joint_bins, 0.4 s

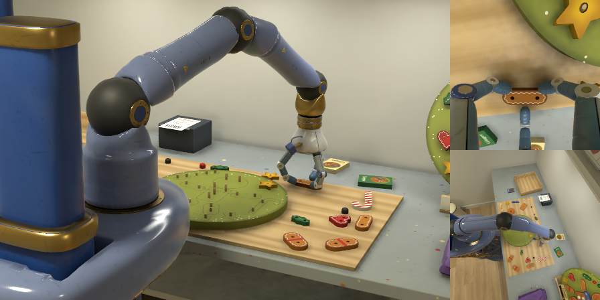R joints 12 66 -7 60 8 55 -71, 644 -161 16, 0 0 -100, 62 78 0, 48, tips 0 -32 132, 28 16 133, -27 16 133. Torso joints 540. Base. Camera -1008 -715 650, 86 41 -30, 43 -90 2

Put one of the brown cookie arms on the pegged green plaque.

128 131 128 127 128 127 128 86 128 128 128 128 128 128 128 128 128 128 128 128 128
